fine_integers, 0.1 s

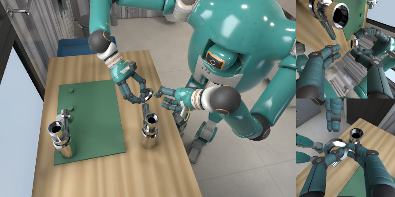R 471 -172 969, 1 75 -67, 100 -1 0, 6, tips 0 -11 145, 12 11 146, -12 11 146. L 446 -103 987, -10 -76 -64, 29 -64 71, 24, tips 0 21 146, 12 -20 147, -12 -20 147. Base. Camera 853 57 1508, -56 -30 -77, -55 83 7
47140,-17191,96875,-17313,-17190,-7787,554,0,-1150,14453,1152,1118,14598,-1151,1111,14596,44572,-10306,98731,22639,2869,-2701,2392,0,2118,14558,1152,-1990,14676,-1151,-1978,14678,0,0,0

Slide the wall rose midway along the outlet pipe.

47143,-17195,96882,-17315,-17190,-7785,0,0,85,13923,1151,-7,14119,-1151,82,14213,44767,-10609,99131,22639,2866,-2701,2442,0,2137,14591,1152,-2023,14686,-1152,-2010,14704,-1,19,0
